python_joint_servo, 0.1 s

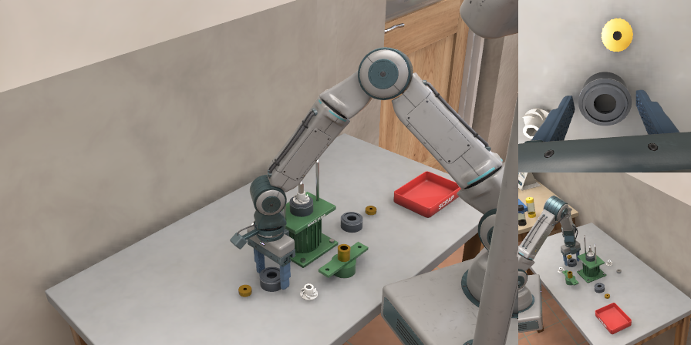R joints -30 44 30 107 -34 38 -32, 361 393 805, 0 0 -100, 92 38 0, 72. Torso joints 481. Camera -646 733 1719, 82 -26 -51, -34 -94 -6
arm.servo_j([-0.518, 0.762, 0.527, 1.869, -0.591, 0.670, -0.564])
arm.gripper.move(0.072)
torso.move(0.481)

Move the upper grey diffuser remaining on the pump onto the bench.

arm.servo_j([-0.518, 0.762, 0.526, 1.870, -0.592, 0.668, -0.564])
arm.gripper.move(0.074)
